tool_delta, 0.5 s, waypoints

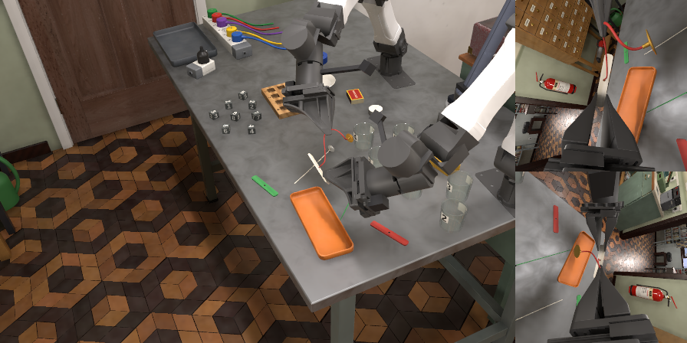R 89 634 876, -9 59 -80, -37 -77 -52, 0. L 84 687 796, -85 46 27, 53 80 28, 14. Camera 828, -6 64 77, 100 9 0

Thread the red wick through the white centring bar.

R506497512495477490500 L500500500500500500497
